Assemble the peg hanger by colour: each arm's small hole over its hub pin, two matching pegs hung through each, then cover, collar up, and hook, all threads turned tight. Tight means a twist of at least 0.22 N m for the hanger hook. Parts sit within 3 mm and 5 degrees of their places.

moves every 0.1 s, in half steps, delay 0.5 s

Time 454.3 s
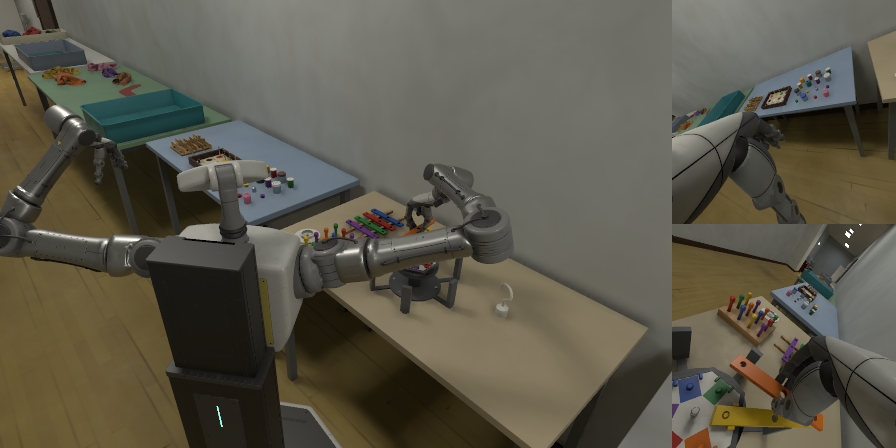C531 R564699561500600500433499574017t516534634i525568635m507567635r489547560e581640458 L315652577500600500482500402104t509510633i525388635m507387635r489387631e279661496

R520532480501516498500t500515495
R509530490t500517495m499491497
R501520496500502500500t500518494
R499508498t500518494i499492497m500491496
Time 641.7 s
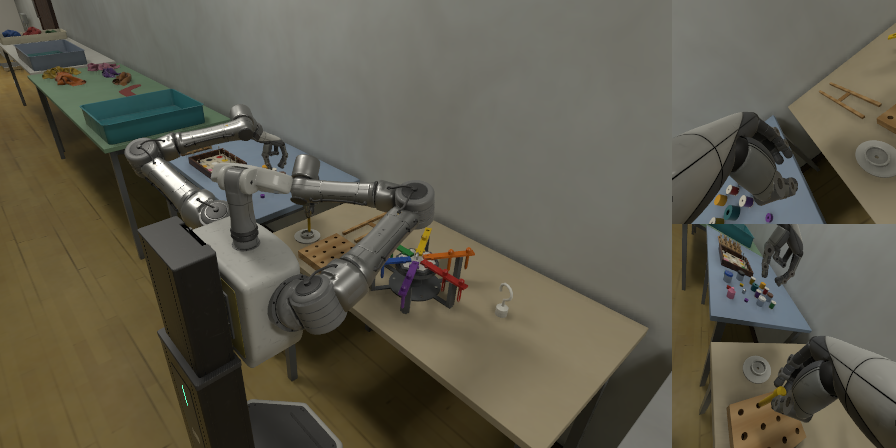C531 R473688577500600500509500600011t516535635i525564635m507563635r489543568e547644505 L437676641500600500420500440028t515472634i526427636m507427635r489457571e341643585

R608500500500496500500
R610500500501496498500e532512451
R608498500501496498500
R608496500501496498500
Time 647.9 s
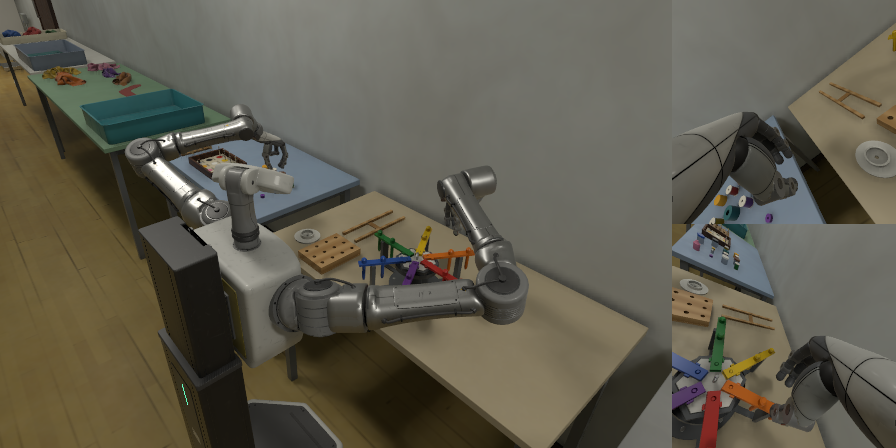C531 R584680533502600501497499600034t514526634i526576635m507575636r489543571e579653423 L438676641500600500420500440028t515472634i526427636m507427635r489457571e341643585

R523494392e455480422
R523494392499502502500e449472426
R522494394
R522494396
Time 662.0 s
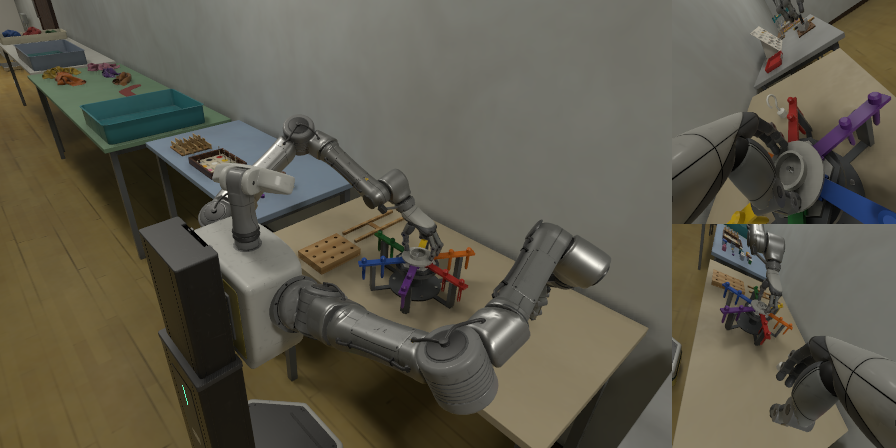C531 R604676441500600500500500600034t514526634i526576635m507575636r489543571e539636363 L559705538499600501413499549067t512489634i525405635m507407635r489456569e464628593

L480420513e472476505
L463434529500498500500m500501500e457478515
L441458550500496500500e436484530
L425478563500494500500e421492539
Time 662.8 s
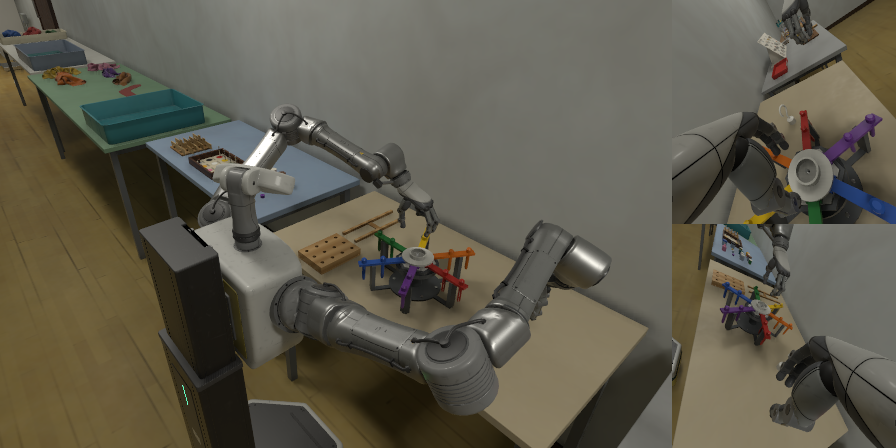C531 R604676441500600501500499600034t514526634i526576635m507575636r489543571e539636363 L554684543500600501412499548064t512489634i525409635m507409635r489456571e456619594

L414494572499492502500e405514524
L414496572499492502500e404518520
L412496572499494502500e403518513
L415494570500494500500
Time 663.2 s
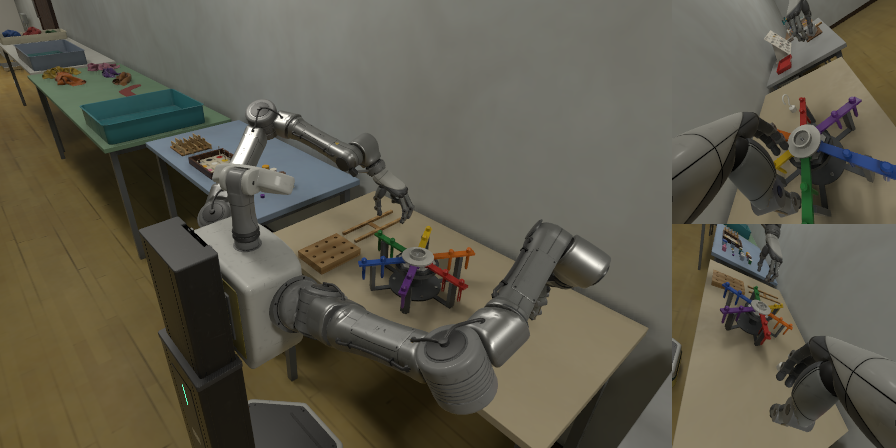C531 R604676441500600501500499600034t514526634i526576635m507575636r489543571e539636363 L536682558500600500410500543064t512489634i525410635m507409635r489456571e436618602

L414494572502494501500
L414494572501494502500
L414496572499494502500
L414496572499494502500e417520486
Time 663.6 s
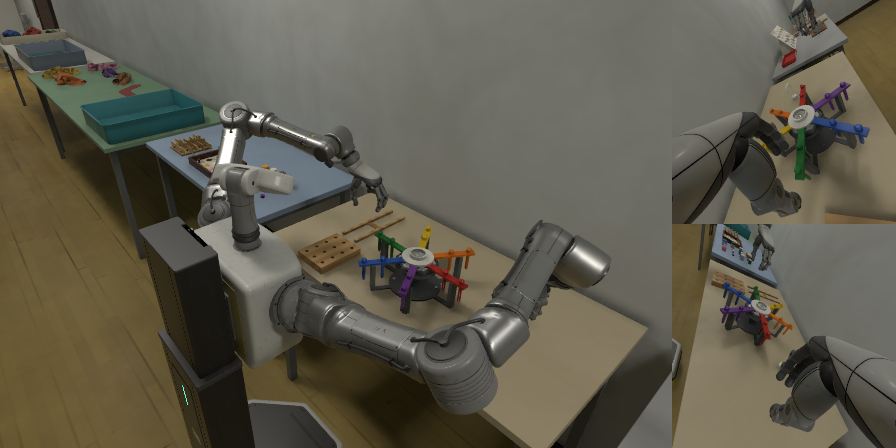C531 R604676441500600501500499600034t514526634i526576635m507575636r489543571e539636363 L518681573500600500408500539064t512489634i525410635m507409635r489456571e413621608

L414494572501492502500
L414494572501492502500
L414494572499494502500
L416494573499494502500
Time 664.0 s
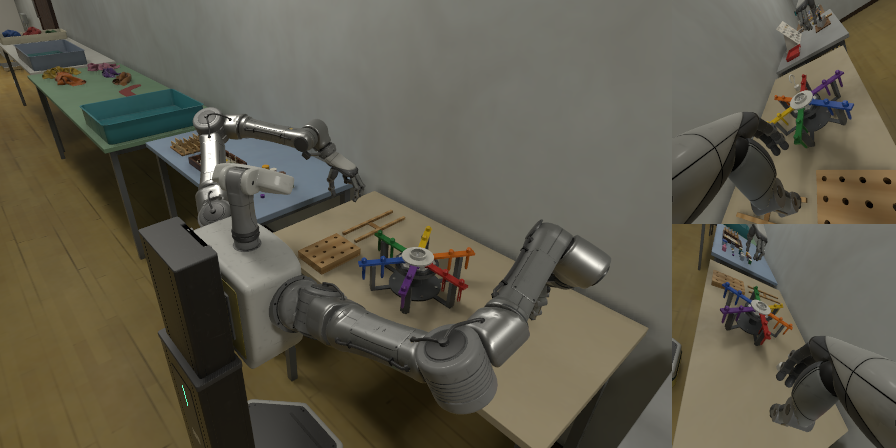C531 R604676441500600501500499600034t514526634i526576635m507575636r489543571e539636363 L499679589501600500406500534064t512489634i525410635m507409635r489456571e391626608

L416494575499492502500
L414494574502492501500
L414494572502494501500
L414494572499494502500
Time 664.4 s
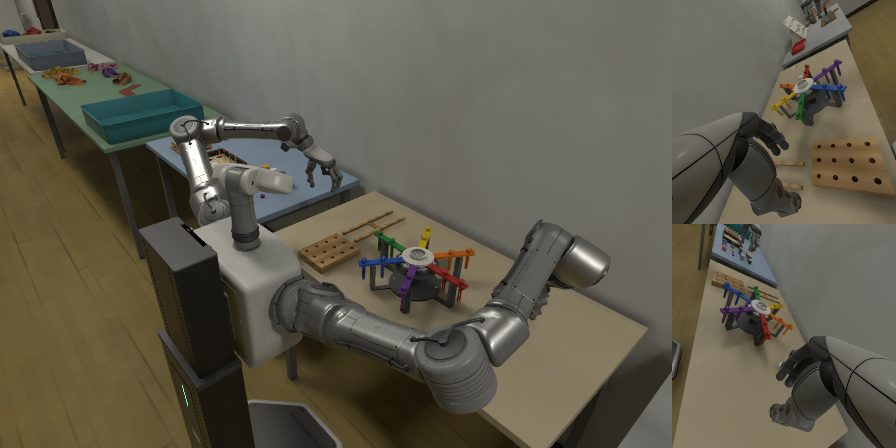C531 R604676441500600501500499600034t514526634i526576635m507575636r489543571e539636363 L481678604500600500404500529064t512489634i525410635m507409635r489456571e372632604

L414496572499494502500
L420496568501494502500
L430496560501494502500
L446496546499494502500
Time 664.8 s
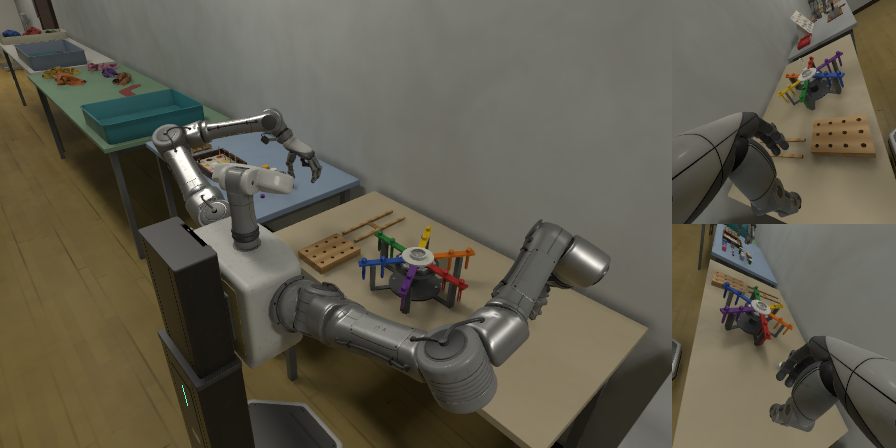C531 R604676441500600500500500600034t514526634i526576635m507575636r489543571e539636363 L462677620501600500403501524064t512489634i525410635m507409635r489456571e359637599

L465496530
L481498516
L492498506
hold
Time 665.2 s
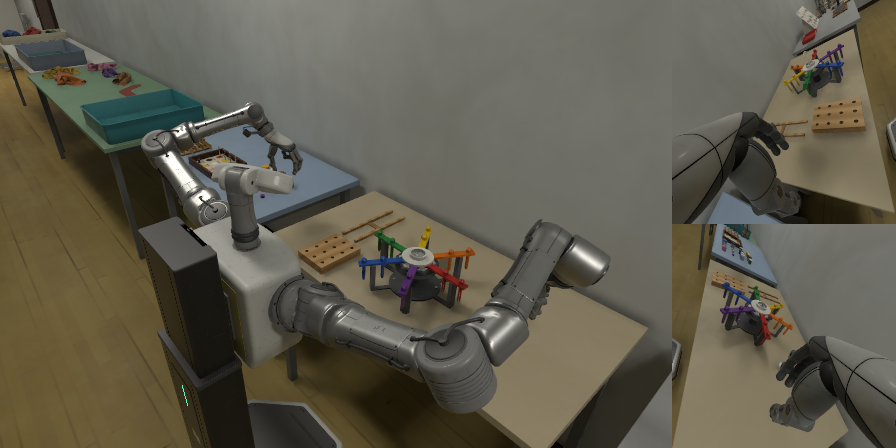C531 R604676441500600500500500600034t514526634i526576635m507575636r489543571e539636363 L445676635501600500402501520064t512489634i525410635m507409635r489456571e351640594

L499498498
hold
R501500502499498502500t500497500i500503500m500504500
R505502512t499494500i500506500m500507500
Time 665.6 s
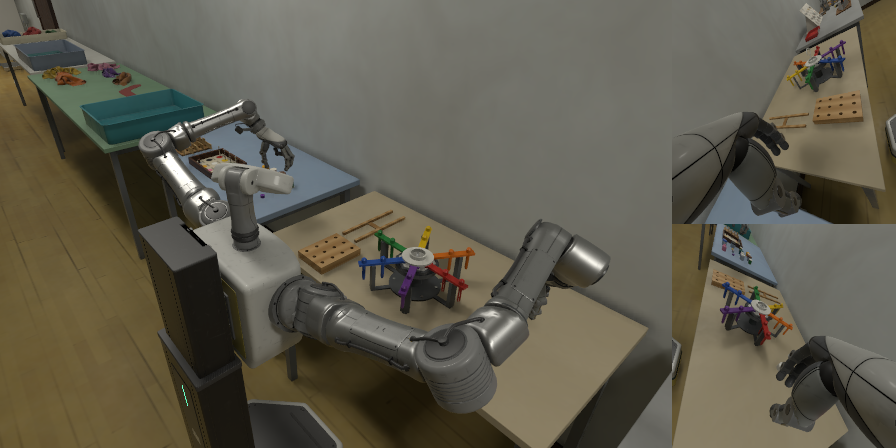C531 R604676441500600500500500600034t514526634i526576635m507575636r489543571e539636363 L438676641500600499402501518064t512489634i525410635m507409635r489456571e349641593

R513508528501496504500t499491500i500509500m500510500
R521514547500492508500t498489500i500510500m500510500
R530522564499488512500t499491500i500509500m500508500
R537528578498486514500
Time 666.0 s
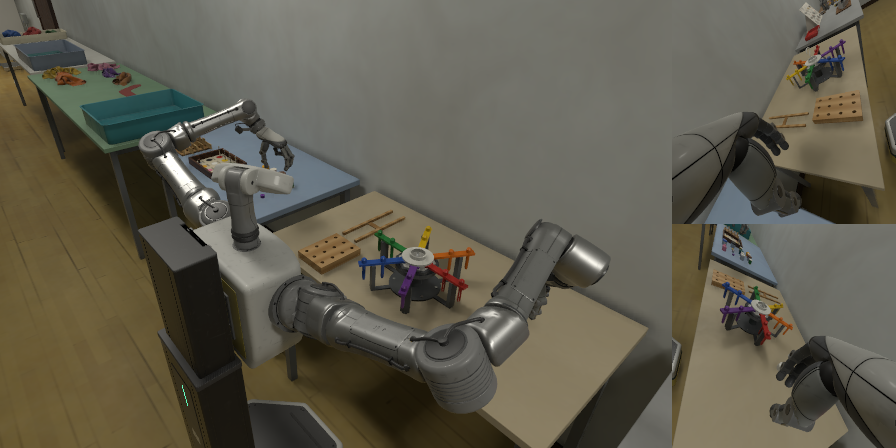C531 R604676441500600500500500600034t514525634i526576635m507575636r489543571e539636363 L438676640500600499402500518064t512489634i525410635m507409635r489456571e349641593

R541530587500484516500e591550593
R542528592500484516500e589548609
R541528594498486516500e578542618
R542530592496486515500
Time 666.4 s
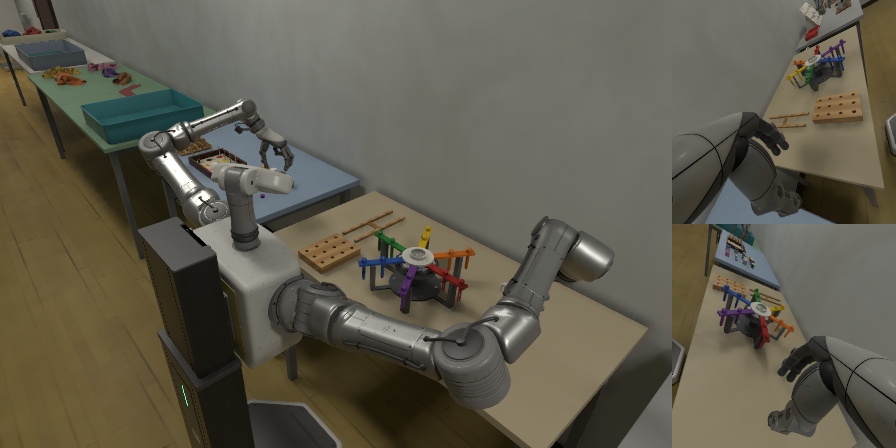C531 R608678449495600500495500600056t513515634i526587636m507587636r489543571e547641368 L438676640500600500402500518064t512489634i525410635m507409635r489456571e349640593

R544530592496484515500
R544530592496484515500
R537528580497486512500
R526520559496490507500
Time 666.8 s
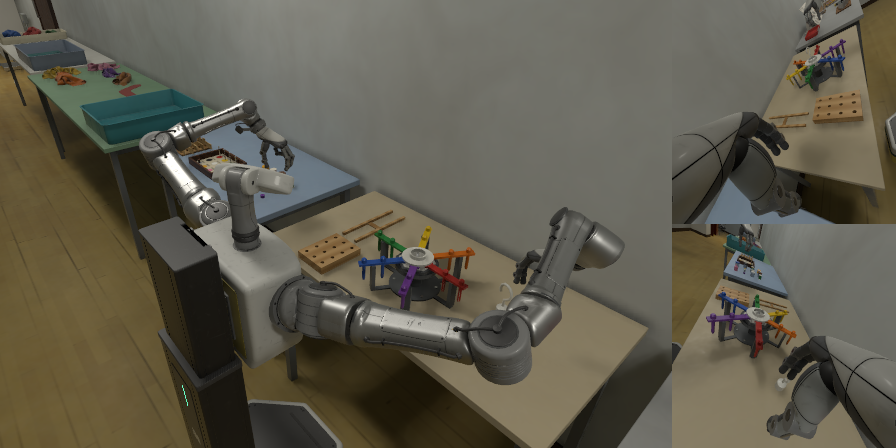C531 R617685469482598497484499599063t512511634i526591635m507590636r489543571e567652388 L438676640500600500402500518064t512489634i525410635m507409635r489456571e349641593

R522512541497492505500
R516508531497494503500
R505506520498496501500
R497502505
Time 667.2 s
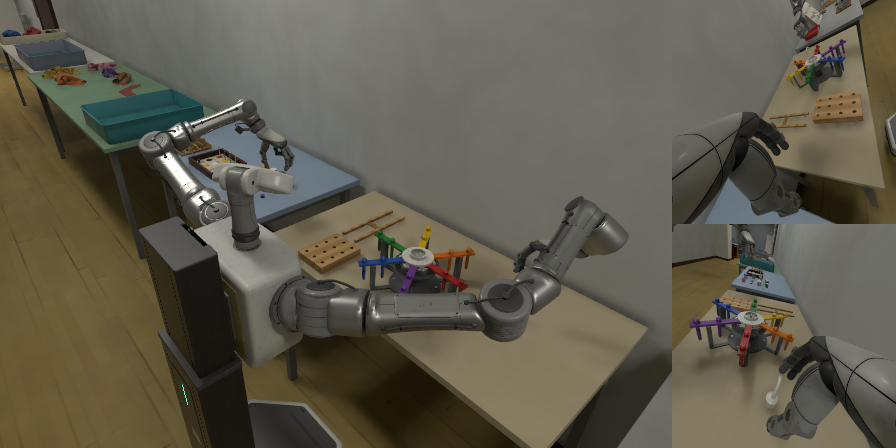C531 R626692489469595492472499596063t512511634i526591635m507590636r489543571e579659419 L438676641500600500402500518064t512489634i525410635m507409635r489456571e349641593

hold
hold
hold
hold
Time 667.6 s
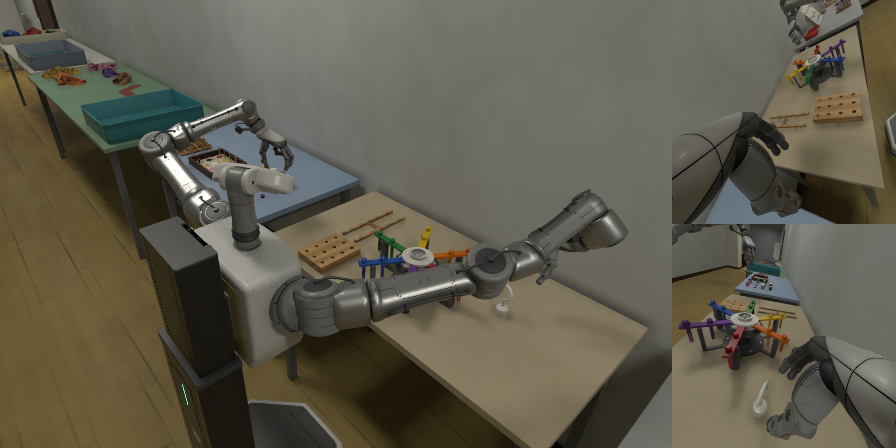C531 R630695499465593488467499594063t512511634i526591635m507590636r489543571e579657450 L438676641500600500402500518064t512489634i525410635m507409635r489456571e349641592

hold
hold
R491500495e507506465 B502499500
R485500494e513510437 B504498500
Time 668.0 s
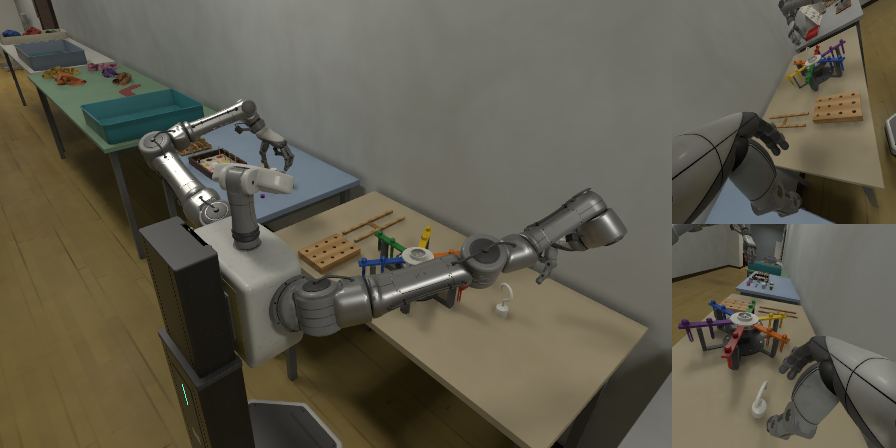C531 R630695499465593487466500594063t512511634i526591635m507590636r489543571e577656457 L438676640500600500402500518064t512489634i525410635m507409635r489456571e349641592

R484502490 B506497500
R482502491 B507497500
R477498492 B509496500
R473498491 B511495500
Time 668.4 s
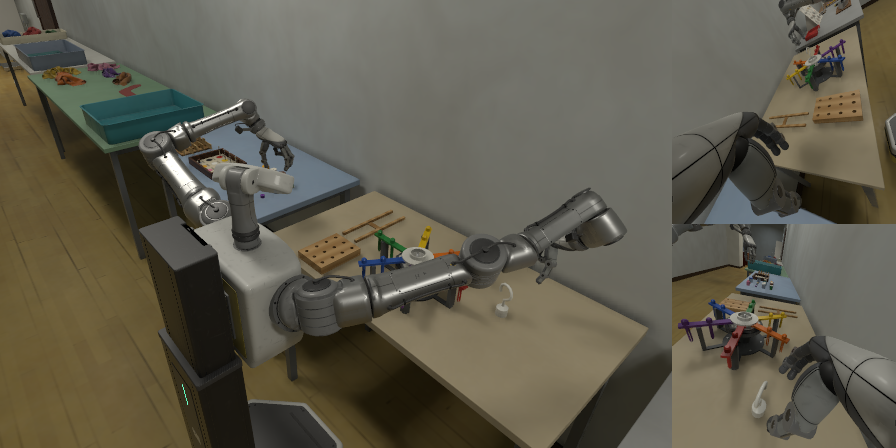C531 R630695500466593487466500594063t512511634i526591635m507590636r489543571e577656457 L438676641500600499402500518064t512489634i525410635m507409635r489456571e349641592

R472498490 B512494500
R472500488 B513494500
R470498488 B513494500
R470498490 B514494500
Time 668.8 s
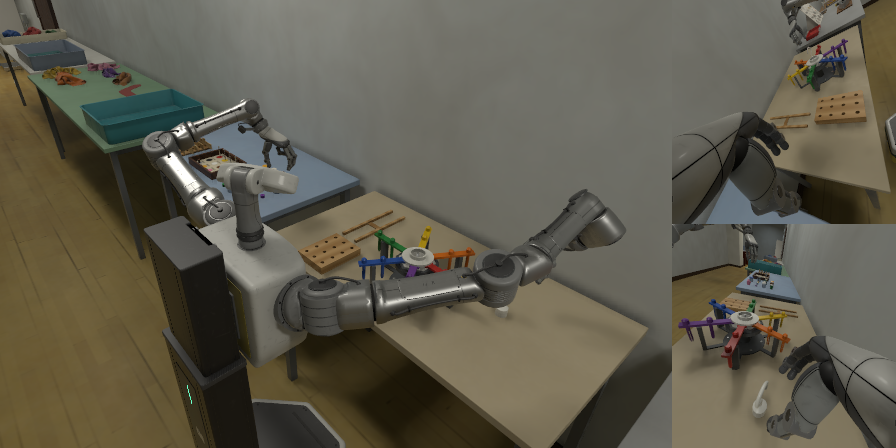C531 R630695499466593487466501594063t512511634i526591635m507590636r489543571e582658444 L441676641500600499402500518064t512489634i525410635m507409635r489456571e352641593

R467498491 B514494500
R470500490 B514493500
R470500488 B514493500
R470498488 B513494500
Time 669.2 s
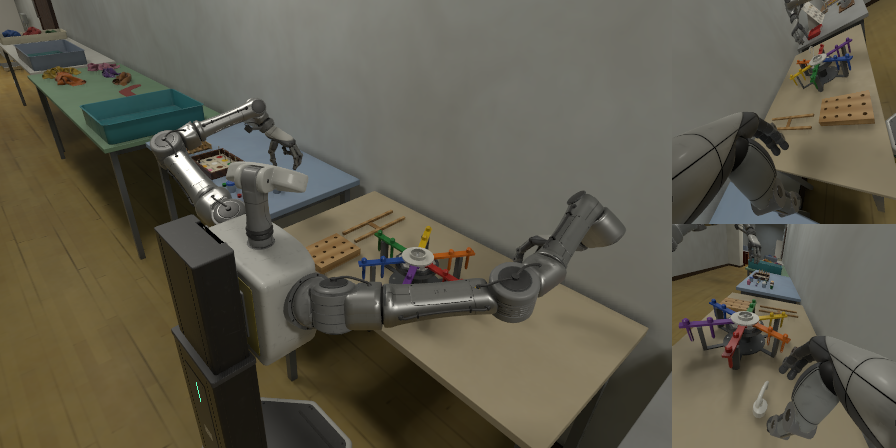C531 R629695499466593487466501594063t512511634i526591635m507590636r489543571e588659433 L447676643500600499402500518064t512489634i525410635m507409635r489456571e357641595

R473498491 B512495500
R475496493 B511495500
R477498494 B510495500
R481500493 B508496500
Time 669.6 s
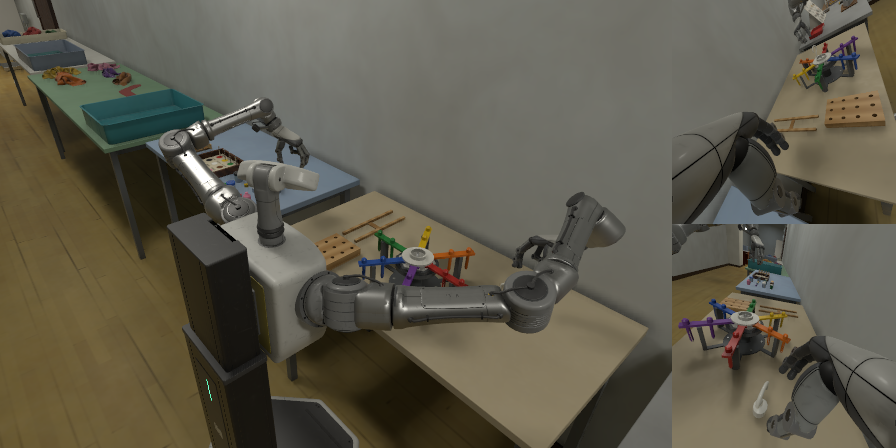C531 R629695499466593487466501594063t512511634i526591635m507590636r489543571e594659425 L453676645500600499402500518064t512489634i525410635m507409635r489456571e364641596

R488498493 B506497500
R489496495 B504498500
B503499500
R496498499
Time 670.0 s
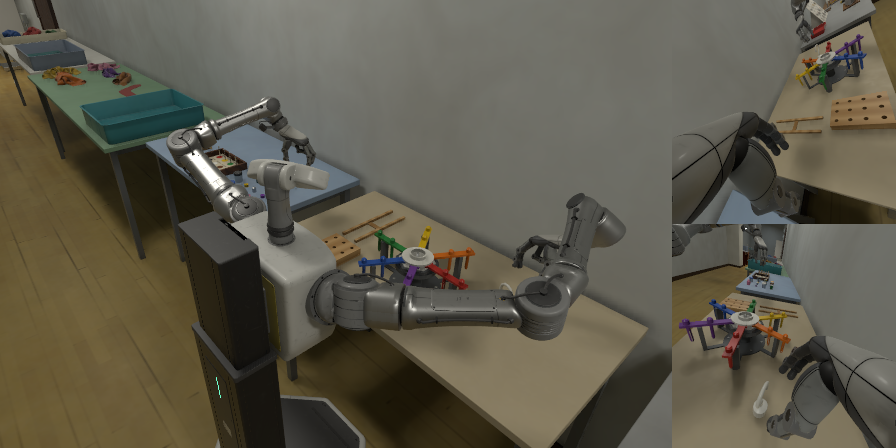C531 R629695499466593487466501594063t512511634i526591635m507590636r489543571e599659420 L459676646500600499402500518064t512489634i525410635m507409635r489456571e370641598

hold
hold
hold
R502502507499498502500
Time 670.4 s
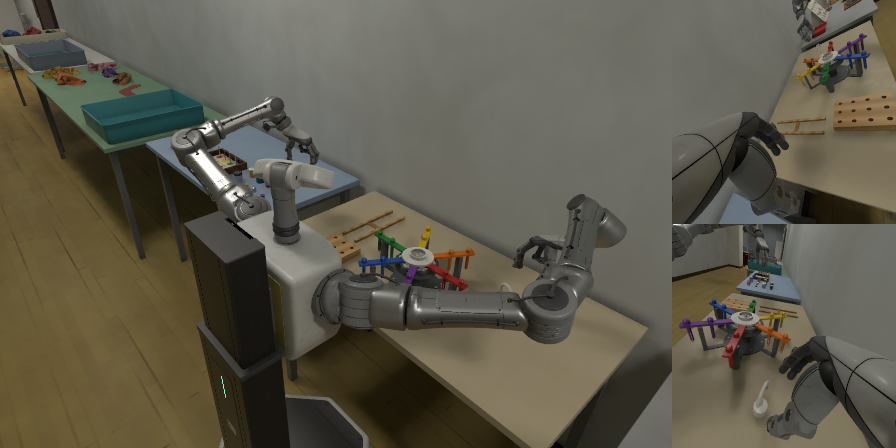C531 R629695499466593487466500594063t512511634i526591635m507590636r489543571e601659418 L462676647500600500402500518064t512489634i525410635m507409635r489456571e373641599

R507508519499496504500
R510522532498494506500
R509536536498494508500
R496552524498496506500
R482564506499498502500
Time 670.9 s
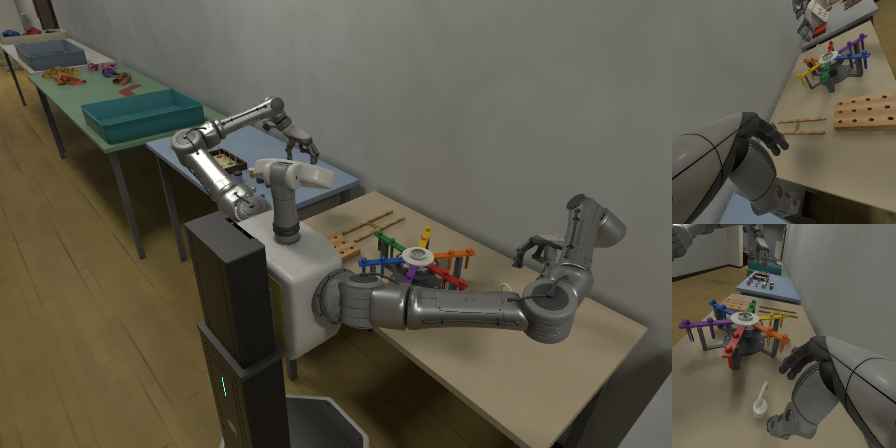C531 R630695499466593487466500594063t512511634i526591635m507590636r489543571e601659418 L462676647500600500402500518064t512489634i525410635m507409635r489456571e373641599

R473566491
R471564486e497526472
R471564486e498520475
R472560488
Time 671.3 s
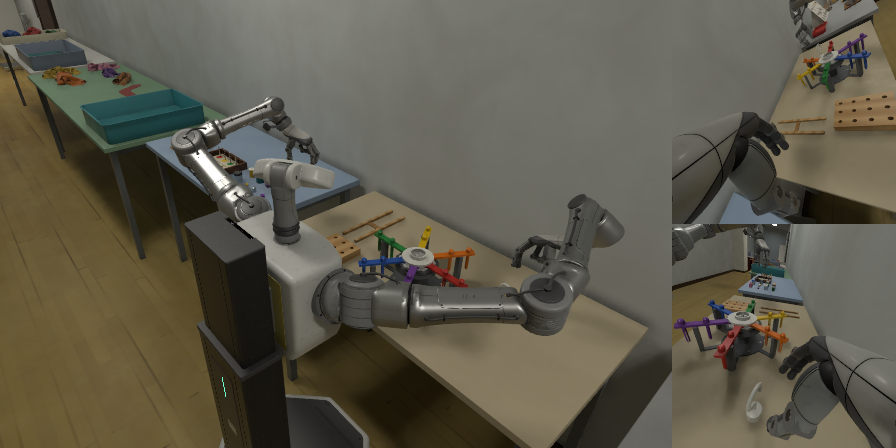C531 R631700505462591485463500593063t512511634i526591635m507590636r489543571e604663428 L462676647500600500402500518064t512489634i525410635m507409635r489456571e373641599

R480546490
R488528493
R493512496
R497502497
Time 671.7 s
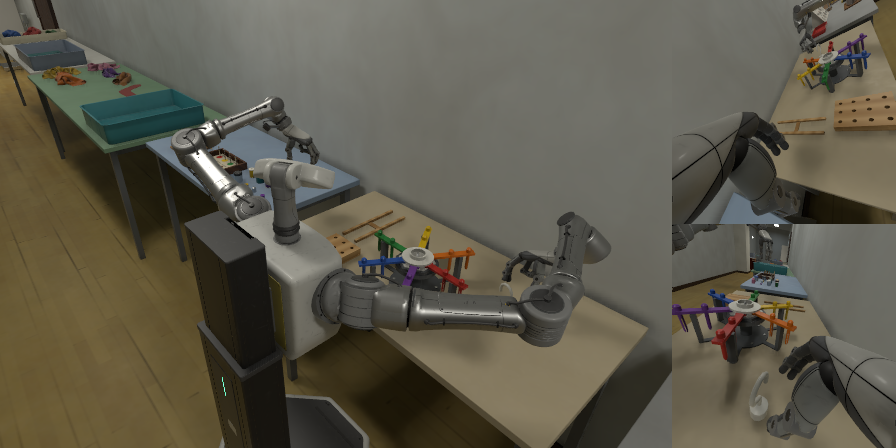C531 R627714505461591484462500592063t512511634i526591635m507590636r489543571e603669424 L462676647500600500402500518064t512489634i525410635m507409635r489456571e373641599

hold
hold
R497506497t501503500i500498500m500498500
R493516494500502500500t501507500i500495500m500494500
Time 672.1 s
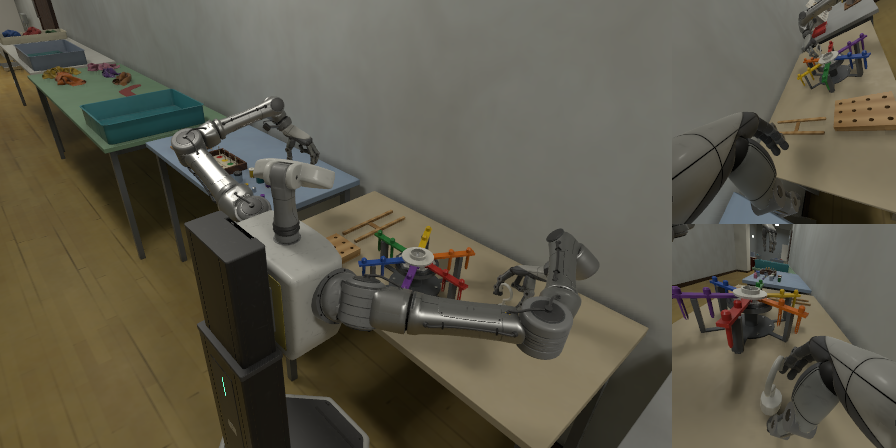C531 R622725503461591484462500592063t512511634i526591635m507590636r489543571e603672420 L462676647500600499402500518064t512489634i525410635m507409635r489456571e373641599

R489520493t502509500i500492500m500491500
R489518495t502510500i500490500m500490500
R491516495t502510500i500489500m500490499
R495510497t501509500i500489500m500494500
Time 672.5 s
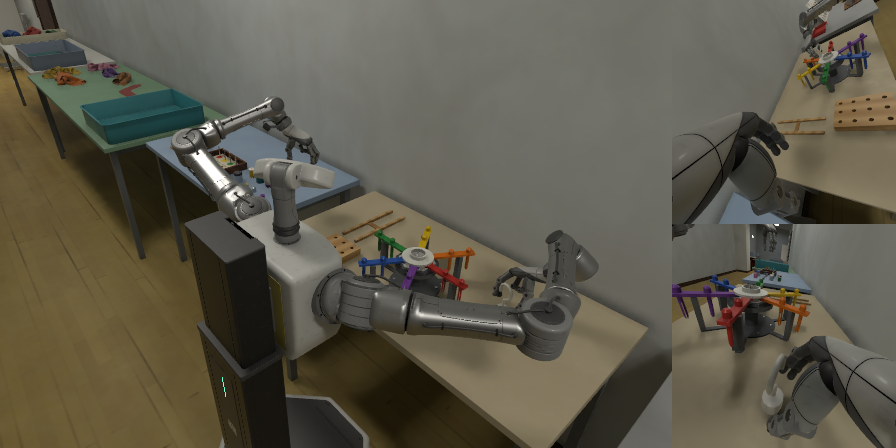C531 R622725503461591484462500592063t512511634i526591635m507590636r489543571e603673419 L462676647500600499402500518064t512489634i525410635m507409635r489456571e373641599

Rt500502500i500495500m500495500
Rt500502500i500497500m500496500
Ri499498499m500499499
Rt500507499i499496499m500498499r500500498
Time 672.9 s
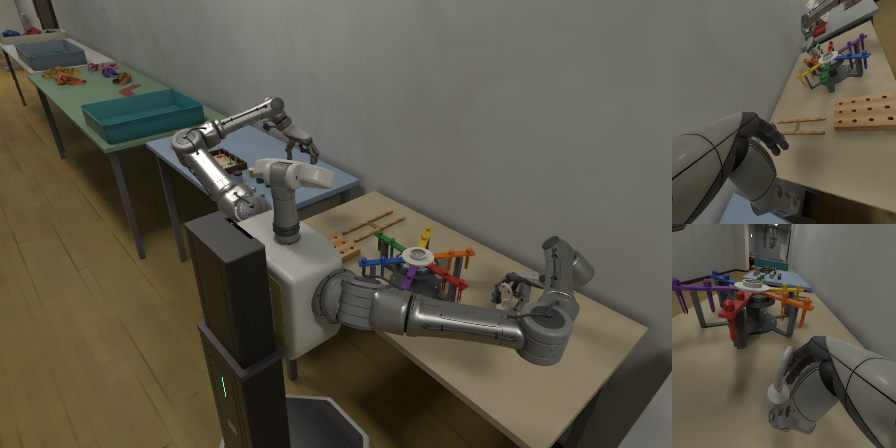C531 R620730502461591484463500593042t514522634i526581636m507580636r489543571e602674418 L462676647500600499402500518064t512489634i525410635m507409635r489456571e373641599

Rt501506500i499498500m500497500r500500497
Rt501506500
Rt501506500i500497500
Rt501508499
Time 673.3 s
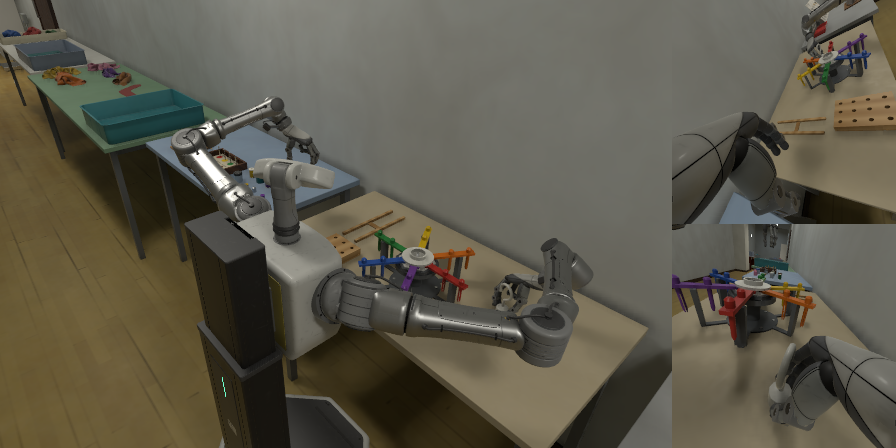C531 R620731502461591485463500593031t515526634i526573636m507574636r489543571e602675417 L462676647500600499402500518064t512489634i525410635m507409635r489456571e373641599

Rt502510499
hold
Rm500497499
hold
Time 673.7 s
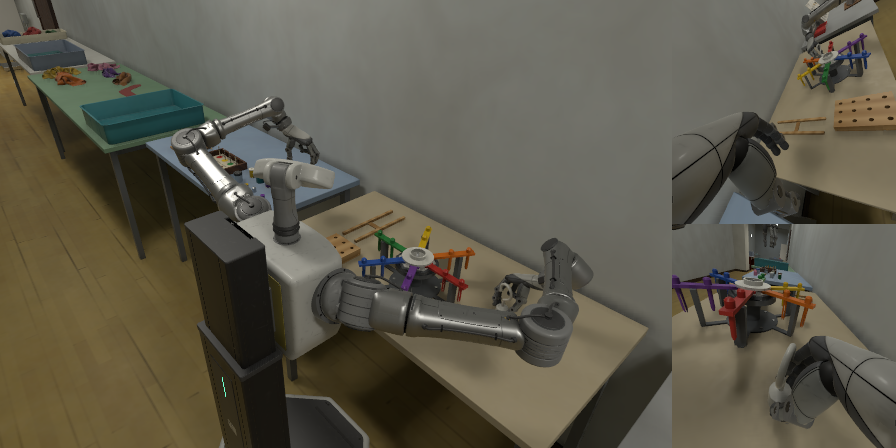C531 R620731502461591485463500593030t515527635i525574636m507574636r489543568e602675417 L462676647500600499402500518064t512489634i525410635m507409635r489456571e373641599

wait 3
R499496498
R499486498
R501472498
R501448498
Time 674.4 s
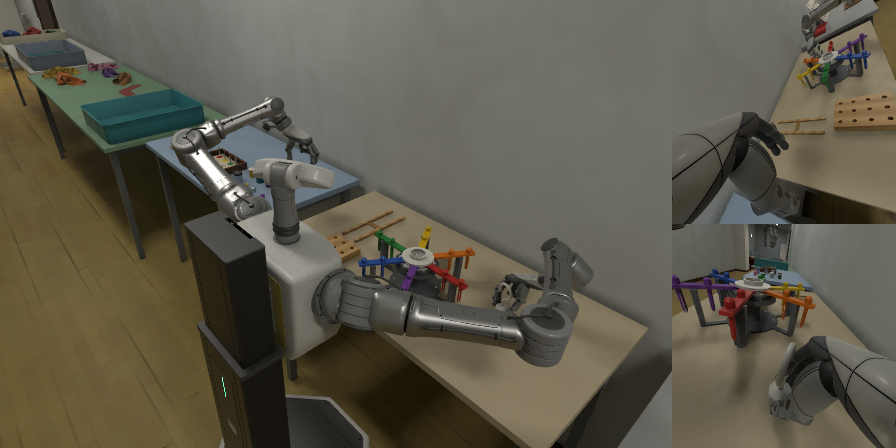C531 R620731502461591484463500593029t515529635i526574636m507575636r489543568e602675417 L462676647500600499402500518064t512489634i525410635m507409635r489456571e373641599

R498426499e501466502 Le505498503
R496406499e501458504
R493396502499498502500e503458513
R482396514499492502500e505462526
R469406531500484500500e506470539
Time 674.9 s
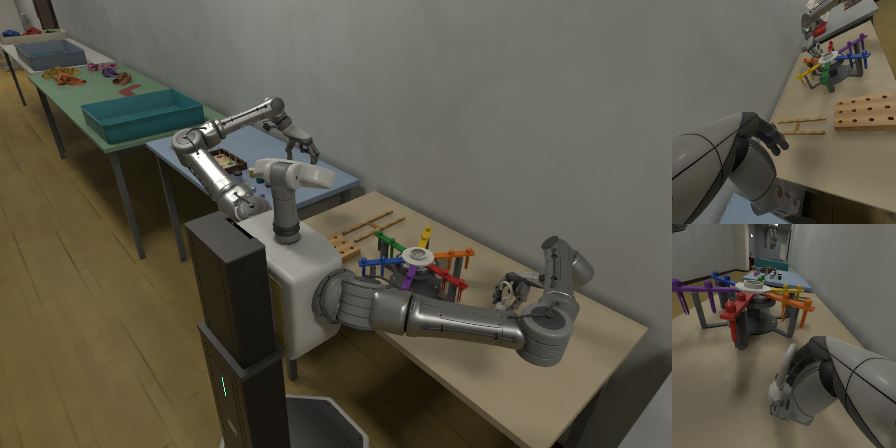C531 R620728502461591484463500593029t515529635i526574636m507575636r489543568e602674417 L462676647500600499402500518064t512489634i525410635m507409635r489456571e373641599

R450430549500476500500e510478556
R433454563500470500500e512488572
R425474573500464500500e511500584
R420490576500462500500e510506596
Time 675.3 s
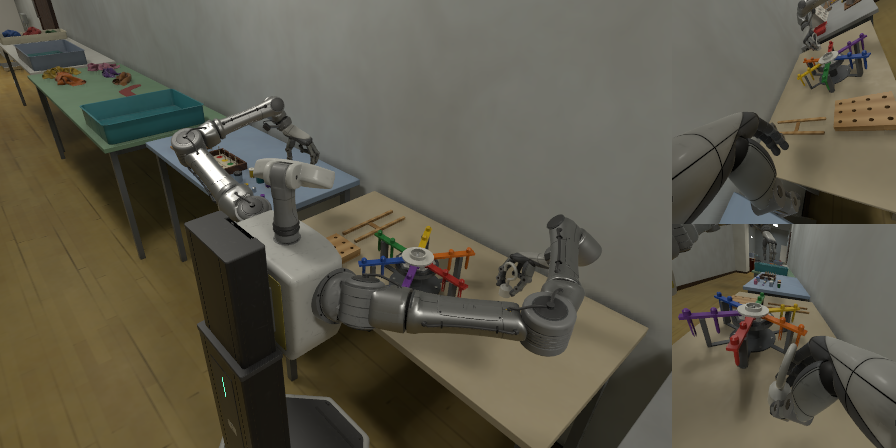C531 R619709502461591484462500593029t515529635i526574636m507575636r489543568e602665417 L462676647500600500402500518064t512489634i525410635m507409635r489456571e373641599

R418498575499462502500e503508596
R418500575501462502500e499508603
R418498575502462501500e493506610
R418498575500462500500e484506614
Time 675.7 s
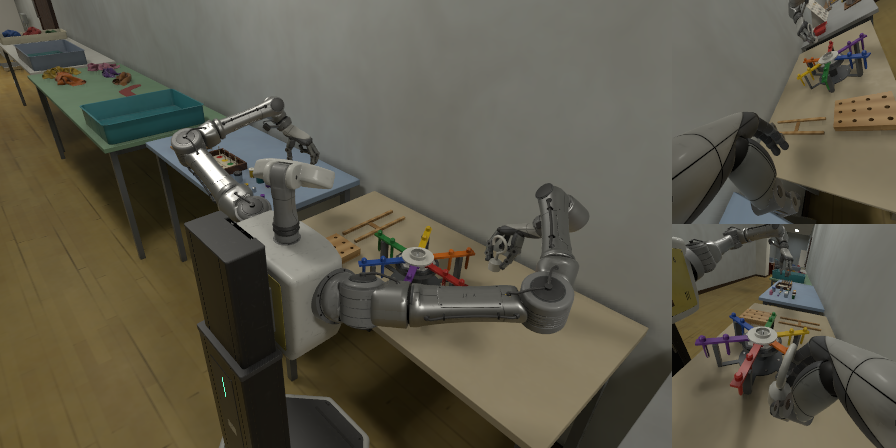C531 R609693512465591478447500585029t515529635i526574636m507575636r489543568e603659428 L462676647500600500402500518064t512489634i525410635m507409635r489456571e373641599

R420498574502462501500e476500612
R420500574502464501500
R421498572502464501500
R424498567500466500500
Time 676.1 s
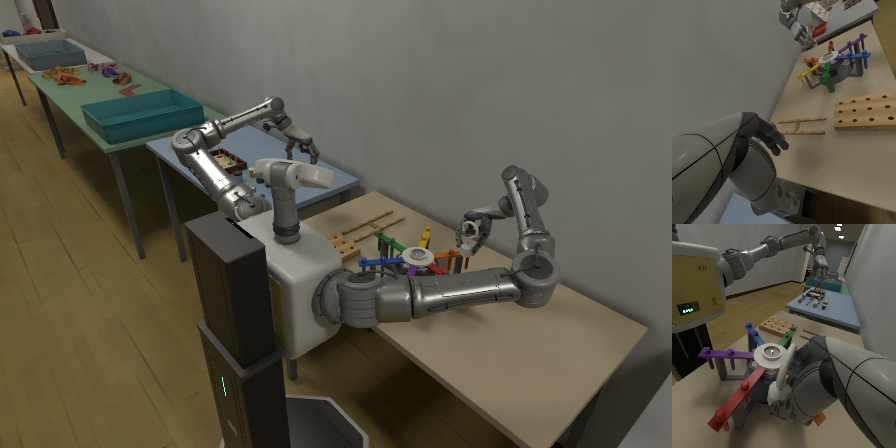C531 R592692529472591468425500566029t515529635i526574636m507575636r489543568e604660448 L462676647500600500402500518064t512489634i525410635m507409635r489456571e373641599

R437500556500472500500
R452502541502478501500
R472508521502486499500
R488514507
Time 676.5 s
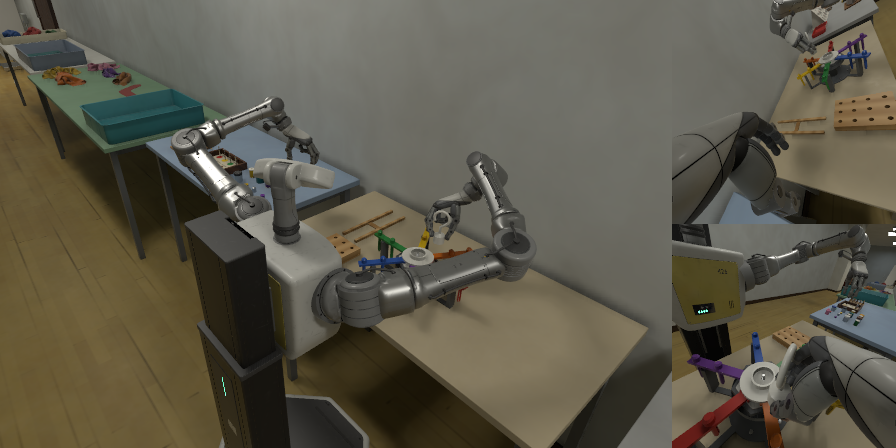C531 R574692546482591462409500541029t515529635i526574636m507575636r489543568e599661473 L462676647500600500402500518064t512489634i525410635m507409635r489456571e373641599

R498510499e495500509
hold
hold
hold
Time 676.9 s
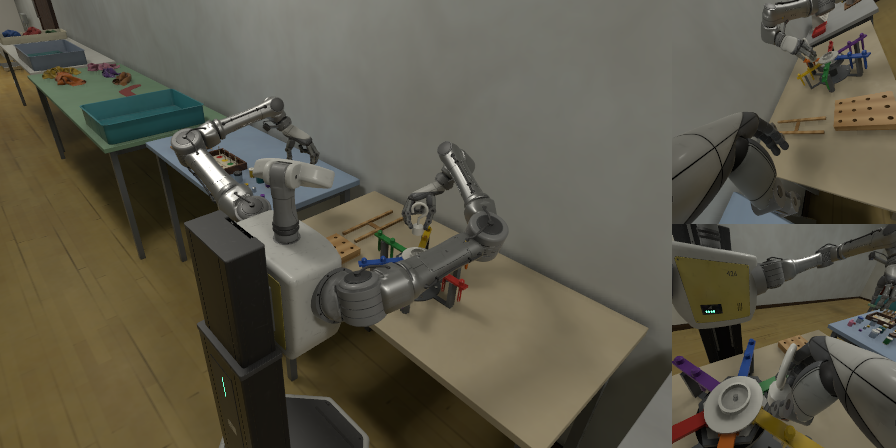C531 R561692559491591459402499520029t515529635i526574636m507575636r489543568e590661492 L462676647500600499402500518064t512489634i525410635m507409635r489456571e373641599

R499498498500498500500
R500498494
R500500484
R500500469
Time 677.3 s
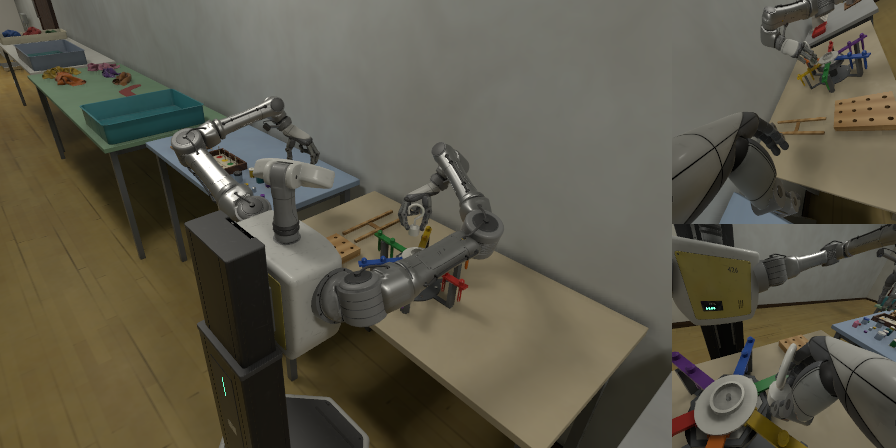C531 R559694560493591459402500518029t515529635i526574636m507575636r489543568e589661494 L462676647500600500402500518064t512489634i525410635m507409635r489456571e373641599

R500500446502500501500
R501500428502500499500
R500502421502500499500
R499502427502500501500e528502435
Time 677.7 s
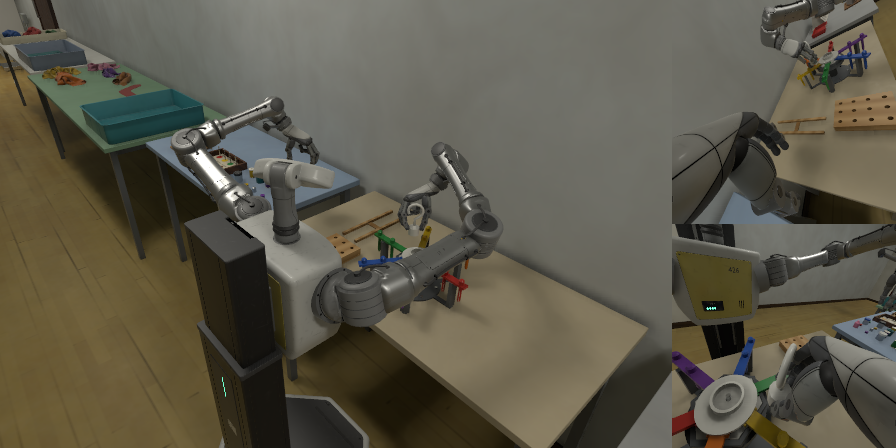C531 R559694560493591459401500517029t515529635i526574636m507575636r489543568e588661494 L462676647500600499402500518064t512489634i525410635m507409635r489456571e373641599

R499506450
R499510473
R501512490500500500500
R501510496
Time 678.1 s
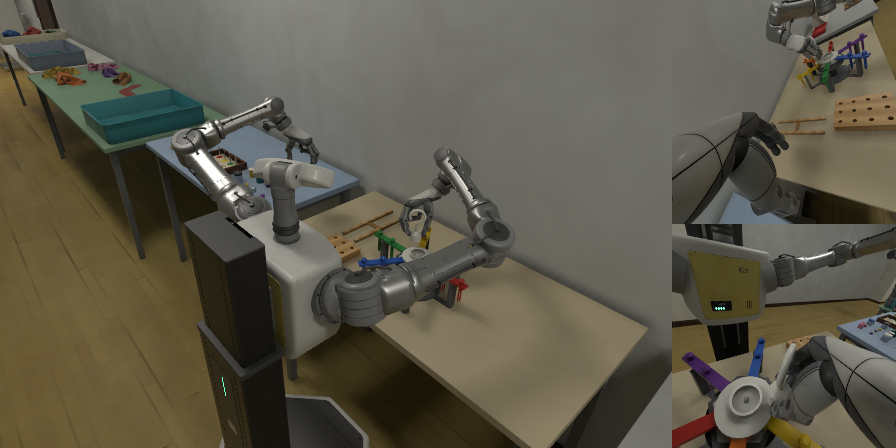C531 R559695550494591460401501517029t515529635i526574636m507575636r489543568e595663484 L462676647500600499402500518064t512489634i525410635m507409635r489456571e373641599

R501506496
R499506496
R499506498
R499504498
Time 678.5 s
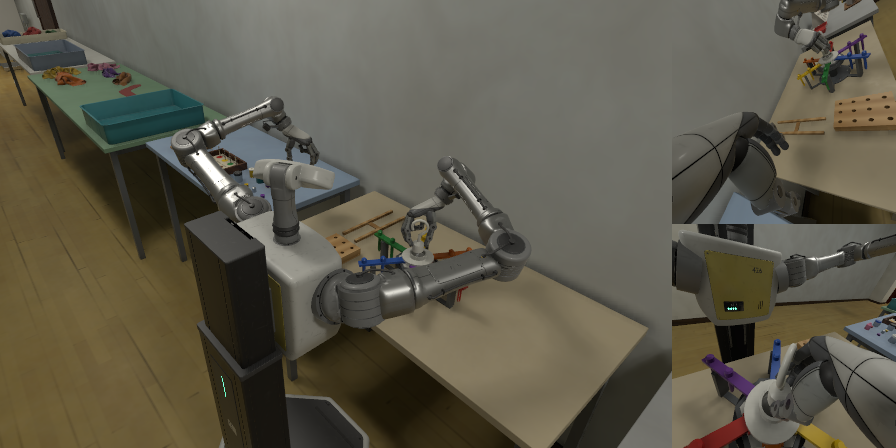C531 R559697539494592461401500517029t515529635i526574636m507575636r489543568e599664473 L462676647500600499402500518064t512489634i525410635m507409635r489456571e373641599

hold
hold
hold
hold
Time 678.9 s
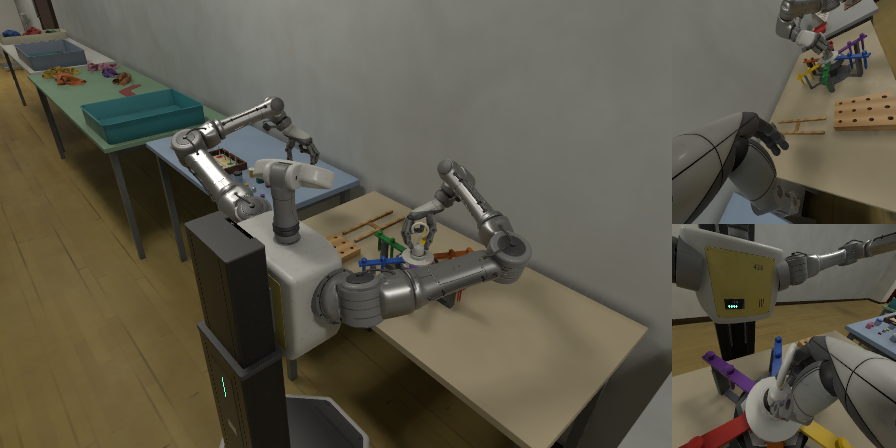C531 R559699539494592461401501517029t515529635i526574636m507575636r489543568e599665473 L462676647500600499402500518064t512489634i525410635m507409635r489456571e373641599

hold
R501498496
hold
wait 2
R501500498
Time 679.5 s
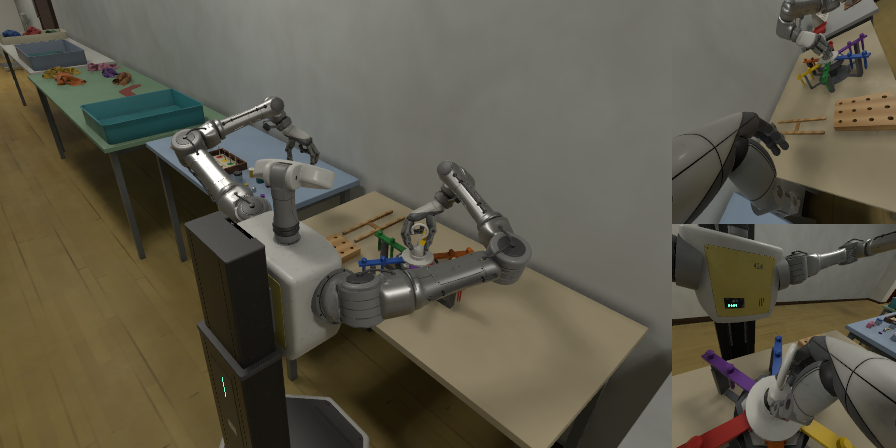C531 R559700539494592461401501517029t515529635i526574636m507575636r489543568e599666473 L462676647500600499402500518064t512489634i525410635m507409635r489456571e373641599

R501502498
R499502498
R499502496500502500500
R501500496500516500500
R503498497500532500500
R503498495500544500500
